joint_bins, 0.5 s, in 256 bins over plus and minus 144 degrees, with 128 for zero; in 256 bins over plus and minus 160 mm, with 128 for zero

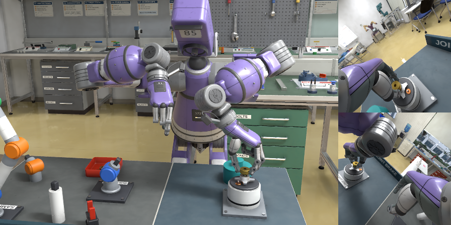R joints 133 38 -76 109 72 -85 56, 546 -64 210, 0 0 -100, 97 26 0, 22, tips 15 21 124, 15 72 126, 6 43 74, -10 40 66. L joints 150 17 -124 80 95 -98 137, 592 166 113, 0 0 -100, -10 -99 0, 21, tips 15 -28 124, 24 -64 125, 6 -64 125, -10 -41 59. Torso joints 306. Base. Camera 1545 90 558, -95 -14 -29, -14 99 -1

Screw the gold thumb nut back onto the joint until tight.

128 128 128 128 128 128 128 56 128 128 128 128 128 128 128 128 128 128 128 128 127 148 136 149 106 148 89 15 128 126 127 128 129 128 128 130 127 128 128 127 128 128 128 128
